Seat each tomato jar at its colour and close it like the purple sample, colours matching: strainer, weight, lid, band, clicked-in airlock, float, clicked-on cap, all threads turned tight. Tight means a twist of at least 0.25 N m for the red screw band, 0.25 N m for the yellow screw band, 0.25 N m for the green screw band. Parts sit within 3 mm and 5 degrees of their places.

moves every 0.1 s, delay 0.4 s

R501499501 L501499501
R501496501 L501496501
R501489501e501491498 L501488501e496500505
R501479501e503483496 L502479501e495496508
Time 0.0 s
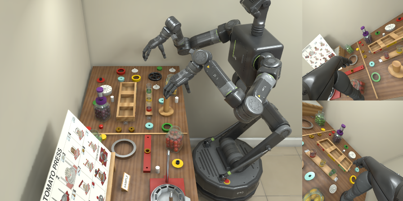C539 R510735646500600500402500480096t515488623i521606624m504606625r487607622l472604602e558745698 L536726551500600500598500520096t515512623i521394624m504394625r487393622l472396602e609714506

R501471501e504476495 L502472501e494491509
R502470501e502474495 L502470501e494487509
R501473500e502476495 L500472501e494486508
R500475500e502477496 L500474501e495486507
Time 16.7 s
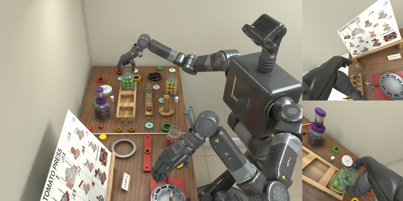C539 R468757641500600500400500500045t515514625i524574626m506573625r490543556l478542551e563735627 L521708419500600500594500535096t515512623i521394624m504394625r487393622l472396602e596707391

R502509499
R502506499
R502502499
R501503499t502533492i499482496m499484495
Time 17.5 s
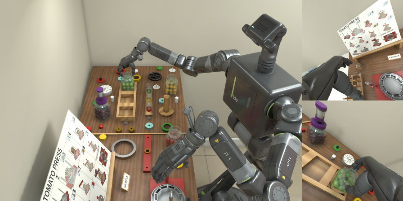C539 R468762641500600500400500500045t515514625i524574626m506573625r490543556l478542551e564737626 L521708419500600500594500535096t515512623i521394624m504394625r487393622l472396602e596707391

Rt501498500i499502500m500501500
Rt501496499i499505499m500504499r500499501l500499501
Rt500495499i500509499m501509499r500499502l500498504
Rt500498500i500507500m501509499r500498506l500499503
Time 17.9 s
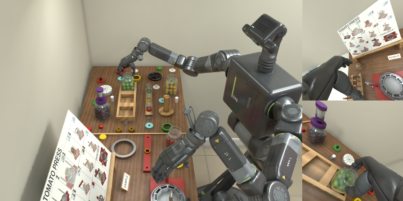C539 R468762641500600500400500500050t514511625i524576626m506576626r490543556l478542551e564737625 L522708419500600500594500535096t515512623i521394624m504394625r487393622l472396602e596707391

R501498500t500501500i500503500m500504500r500499504l501498503
R501491500i500499500l501499504
R501482499t500499500i500501500m499500500r500500502
R503474499t500499500i500501500m500501500l500501503
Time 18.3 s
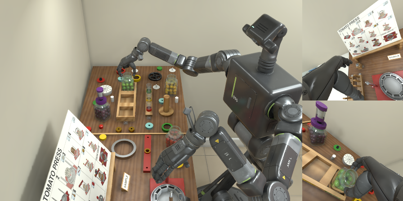C539 R468762641500600500400500500062t515507624i523584625m506583625r490542558l478540554e564737626 L522708419500600500594500535096t515512623i521394624m504394625r487393622l472396602e596707391

R506472499500501500500r500500502l500500502
R518476498500503500500r500500502
R532483498500504500500r500500502
R546489497500504500500r500500502
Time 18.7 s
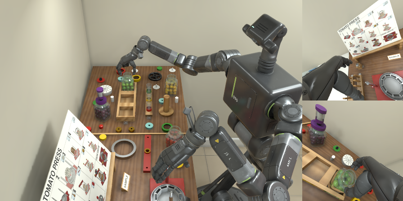C539 R468758641500600500400500500063t515507624i523586625m506586625r490541562l479539558e563736626 L522708419500600500594500535096t515512623i521394624m504394625r487393622l472396602e596707391

R555492497500503500500
R559495497500503500500
R560497497500503499500
R560500497500503499500
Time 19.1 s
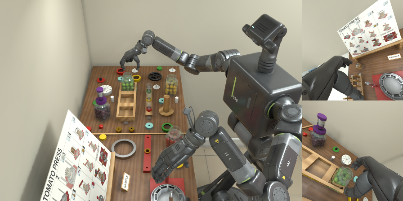C539 R474750641500600500400500503064t515507624i523586625m506586625r490541564l478539559e567735628 L521708419500600500594500535096t515512623i521394624m504394625r487393622l472396602e596707391

R559501497500503499500
R559504497500503499500
R558505496500503499500
R555508496499503499500
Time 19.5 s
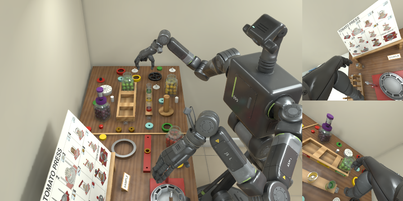C539 R498748640499600500400499508064t515507624i523586625m506586625r490541565l478539559e582744626 L522708419500600500594500535096t515512623i521394624m504394625r487393622l472396602e596707391

R552510496499503499500e546510482
R540511497500503499500e542504486
R528511498500503499500
R514508499
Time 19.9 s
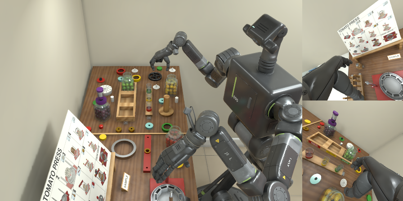C539 R521750639499600501401499512064t515507624i523586625m506586625r490541565l478539559e597752620 L522708419500600500594500535096t515512623i521394624m504394625r487393622l472396602e596707391

R505505499
hold
hold
hold
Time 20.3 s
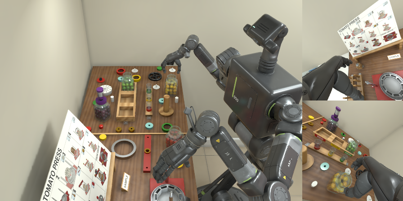C539 R535754638500600500401500517064t515507624i523586625m506586625r490541565l478539559e613755614 L522708419500600500594500535096t515512623i521394624m504394625r487393622l472396602e596707391

hold
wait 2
R498500500
hold
R498500500
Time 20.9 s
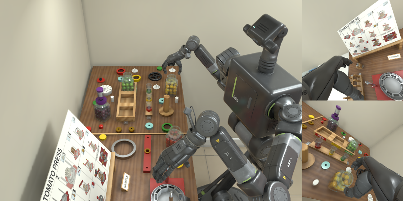C539 R536755638500600500401500517064t515507624i523586625m506586625r490541565l479539559e614755612 L522708419500600500594500535096t515512623i521394624m504394625r487393622l472396602e596707391

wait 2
R500501499
R500507499
R500514499t500504500i500497500m500497500
R500519500500501500500t500506500i500495500m500495500
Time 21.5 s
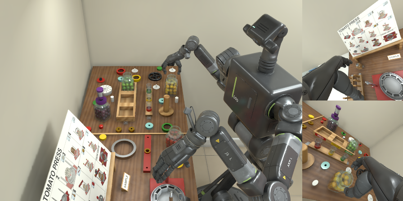C539 R535755638500600500401500517064t515507624i523586625m506586625r490541565l478539559e614755613 L522708419500600500594500535096t515512623i521394624m504394625r487393622l472396602e596707391

R499519500t500506500i500495500m500495500
R499513499t500505500i500495500m500495500
R499505499t500504500i500495500m500495500
R500501499t500504500i500495500m500495500
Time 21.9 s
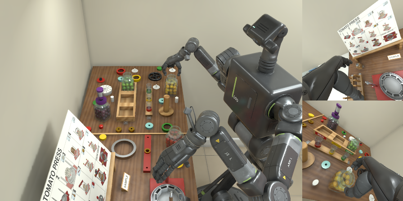C539 R535759638500600500401500517061t515509624i523585625m506585625r490541565l479539559e615756611 L522708419500600500594500535096t515512623i521394624m504394625r487393622l472396602e596707391

R500501499t500499500i500495500m501500500
Rt501508499i500497499m500497499
R500501499t502524496i499489498m500488497r500500498l500501498
Rt504538489i498482496m499481494r500500497l501500497
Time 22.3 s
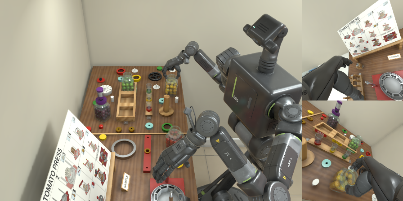C539 R535763638500600500402500517050t515514624i523578625m506579625r490541565l479539559e616758608 L522708419500600500594500535096t515512623i521394624m504394625r487393622l472396602e596707391

Rt504541487i498480496m499479494l501501497
R500500499t504541486i498478495m499478493r500500497l501501498
Rr500500497l501500498
Rm500477493l500500498
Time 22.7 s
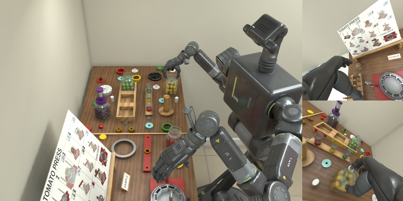C539 R535764638500600500402500517047t515516624i524577625m506578625r490541564l478539558e616758608 L522708419500600500594500535096t515512623i521394624m504394625r487393622l472396602e596707391

R500497499r500500497l500500498
R501491499
R499481499t505541486r500501497l500501498
R496470498
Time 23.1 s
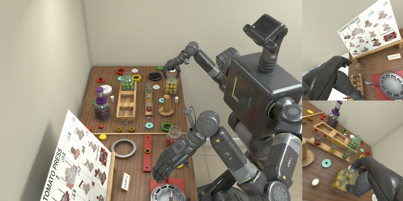C539 R535764639500600500402500517045t514517624i523577625m506578625r490541561l479540555e616758608 L522708419500600500594500535096t515512623i521394624m504394625r487393622l472396602e596707391

R489464496501499501500
R481460492r499501499l500501499
R471460487500498500500e476476536
R462463483e471472538
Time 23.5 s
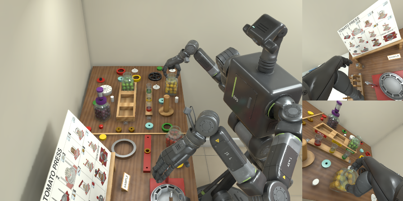C539 R535762639500600499402501517045t515517624i524576625m506578625r491541558l479540553e616757609 L522708419500600500594500535096t515512623i521394624m504394625r487393622l472396602e596707391

R455469481e464473533
R451474480500499500500
R450479479
R449483478500499501500
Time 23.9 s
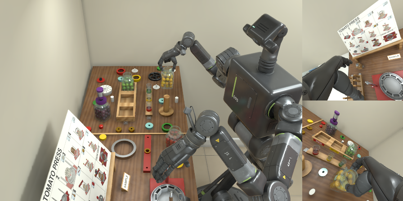C539 R527747635500600500401500516045t515517624i524576625m506578625r490542556l478542552e608752619 L522708419500600500594500535096t515512623i521394624m504394625r487393622l472396602e596707391

R449488478500499501500
R448492478
R449497479500499501500
R449502479500499501500e465479503
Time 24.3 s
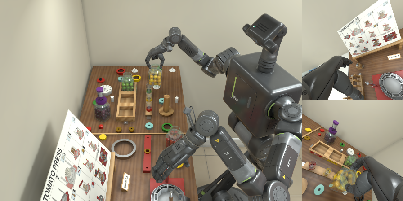C539 R508738628501600500401501514045t515517624i524576625m506578625r490542556l478542551e592741630 L522708419500600500594500535096t515512623i521394624m504394625r487393622l472396602e596707391

R452508480500499501500
R456514481500499502500
R466519485500498502500
R476522489
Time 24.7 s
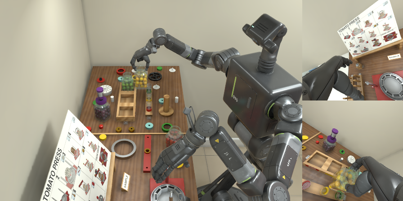C539 R490737621501600500401501513045t515517624i524576625m506578625r490542556l478542551e577731635 L522708419500600500594500535096t515512623i521394624m504394625r487393622l472396602e596707391

R486520493
R494514496
R500507497
R502502498
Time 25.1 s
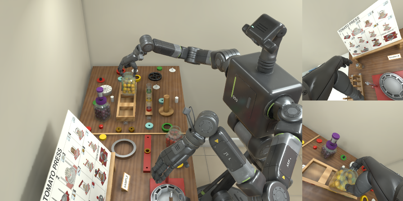C539 R472743614501600500401501511045t515517624i524576625m506578625r490542556l478542551e566724634 L521708419500600500594500535096t515512623i521394624m504394625r487393622l472396602e596707391

hold
R501497499
R501497499
hold
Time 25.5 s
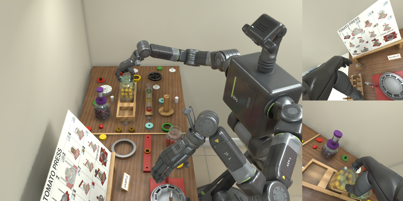C539 R468751612500600500401500511045t515517624i524576625m506578625r490542556l478542551e564727632 L521708419500600500594500535096t515512623i521394624m504394625r487393622l472396602e596707391

hold
hold
hold
hold
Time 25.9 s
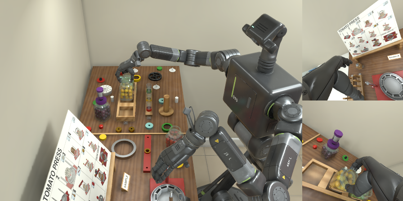C539 R468752612500600500401500511045t515517624i524576625m506578625r490542556l478542551e564727632 L521708419500600500594500535096t515512623i521394624m504394625r487393622l472396602e596707391

R503495499
hold
R503495500
hold
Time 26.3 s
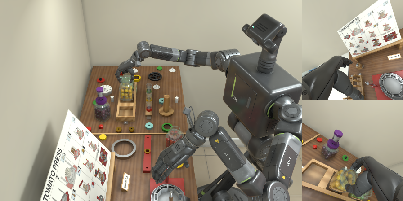C539 R468752612500600500401500511045t515517624i524576625m506578625r490542556l478542551e564727632 L521708419500600500594500535096t515512623i521394624m504394625r487393622l472396602e596707391

hold
hold
R502499499500498500500
R502501499
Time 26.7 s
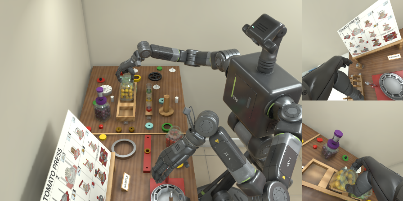C539 R469751612500600500401500511045t515517624i524576625m506578625r490542556l478542551e565727632 L521708419500600500594500535096t515512623i521394624m504394625r487393622l472396602e596707391

R502504499500498500500
R501504499
R501506499
R502505499
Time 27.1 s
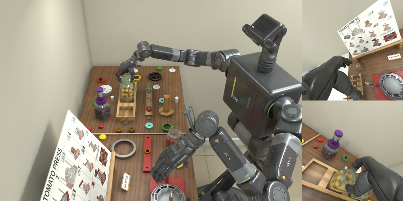C539 R469752612500600500400500509045t515517624i524576625m506578625r490542556l478542551e565727632 L521708419500600500594500535096t515512623i521394624m504394625r487393622l472396602e596707391

R502503499
hold
hold
hold
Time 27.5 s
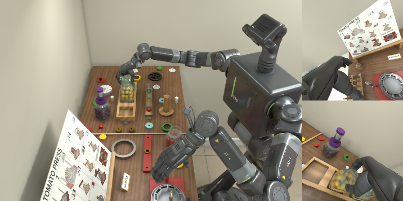C539 R469756612500600499400500508045t515517624i524576625m506578625r490542556l478542551e566729632 L521708419500600500594500535096t515512623i521394624m504394625r487393622l472396602e596707391

R502501499
R502507499
R502509499
R501507500
R501503500
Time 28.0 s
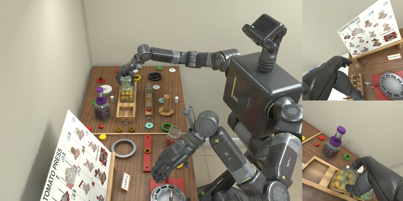C539 R469757612500600500400500508045t515517624i524576625m506578625r490542556l478542551e566729632 L521708419500600500594500535096t515512623i521394624m504394625r487393622l472396602e596707391

R501503499t502533491i499484497m499483495
R502500499t500511499i500495500m500494499
R502499500t500499500i500501500m500501500
Rt500499500m500501500
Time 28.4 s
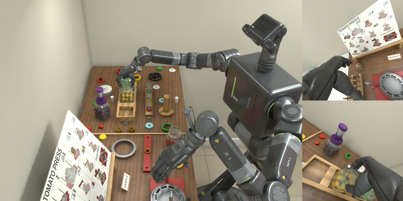C539 R469761612500600499400500508045t515517624i524576625m506578625r490542556l478542551e567731631 L521708419500600500594500535096t515512623i521394624m504394625r487393622l472396602e596707391

Rt500499500i499501500m500501500
Rt500498500i499501500m500501500
Rt500494500i499505500m500505500r500499501l500499501
Rt499493500i500508500m500508500r500499504l501498503
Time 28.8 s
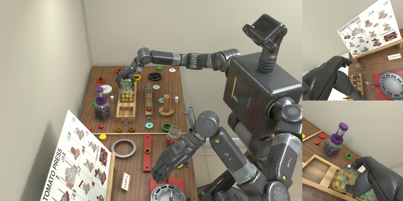C539 R469761612500600500400500508048t516515625i524578625m506579626r490542556l478542551e567732631 L522708419500600500594500535096t515512623i521394624m504394625r487393622l472396602e596707391

R502496499t499495500i500509500m500506500l500499502
R501487499t500499500i500503500m500501500r500499507l501499505
R501475499t500501500i500497500m500497500
R501461499r500500504l501499504
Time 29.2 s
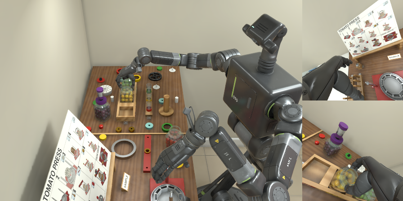C539 R469762612500600500400500508054t516512625i524581625m507582626r490542557l478542552e567732631 L521708419500600500594500535096t515512623i521394624m504394625r487393622l472396602e596707391

R501451499r500500502l500500502
R501445499l500500502
R501446499r500500501
R501456499
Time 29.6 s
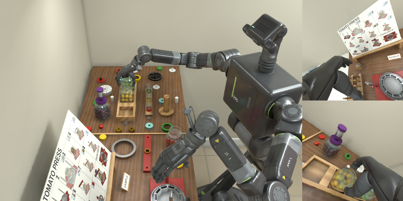C539 R469759612500600500400500508064t515508625i524588625m507587626r490540563l479540556e566730631 L522708419500600500594500535096t515512623i521394624m504394625r487393622l472396602e596707391

R501467499
R502483499
hold
hold
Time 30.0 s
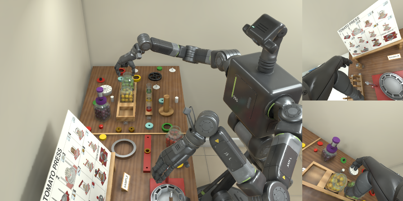C539 R469738612500600500400500508061t515509625i524585625m507585626r490540566l479539559e562721634 L522708419500600500594500535096t515512623i521394624m504394625r487393622l472396602e596707391

hold
hold
hold
R500499499
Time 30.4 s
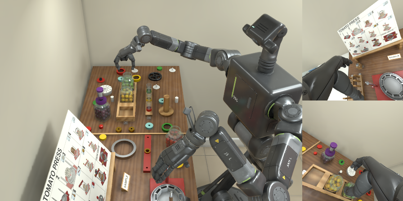C539 R469730612500600500400500508061t515509625i524585625m507585626r490540566l479539560e560716635 L522708419500600500594500535096t515512623i521394624m504394625r487393622l472396602e596707391

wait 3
B500499500
B500494500
B499484500
B499471501
B498460501
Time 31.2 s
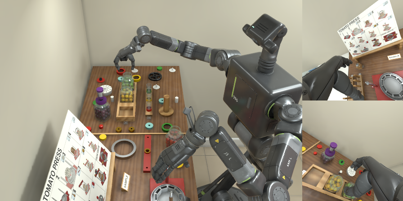C539 R469730612500600500400500508061t515509625i524585625m507585626r490540566l479539560e559716635 L522708419500600500594500535096t515512623i521394624m504394625r487393622l472396602e596707391

B498452501
B497446501
B498442501
B498440501
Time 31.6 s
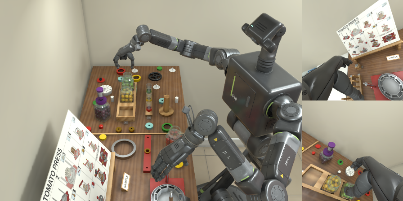C539 R468729614500600500400500508061t515509625i524585625m507585626r490540566l479539560e558716640 L521708421500600501594500535096t515512623i521394624m504394625r487393622l472396602e594707397

B498442501
B497445501
B497451501
B498458501
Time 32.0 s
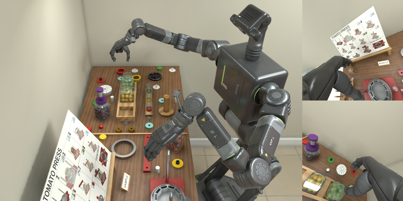C539 R460730638500600500400500508061t515509625i524585625m507585626r490540566l479539560e551716661 L513708445500600500594500535096t515512623i521394624m504394625r487393622l472396602e588707417

B499468501
B499479500
hold
hold
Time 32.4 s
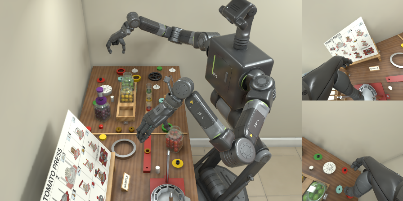C539 R452731659500600499400500508061t515509625i524585625m507585626r490540566l479539560e543716682 L506708467500600500593500536096t515512623i521394624m504394625r487393622l472396602e582707439

hold
hold
hold
hold
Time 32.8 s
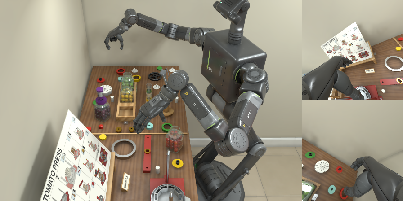C539 R449731669500600499400500507061t515509625i524585625m507585626r490540566l479539560e540716691 L503708476500600500593500536096t515512623i521394624m504394625r487393622l472396602e579707448

hold
hold
hold
hold
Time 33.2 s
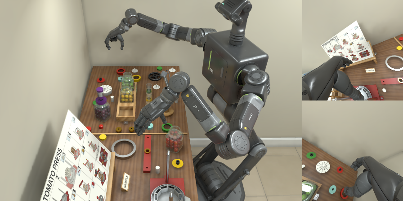C539 R450730667500600500400500507061t515509625i524585625m507585626r490540566l479539560e540716691 L504708474500600500593500536096t515512623i521394624m504394625r487393622l472396602e579707448

hold
hold
Lr500501500
Li501500500m501500500r500518501l500505503
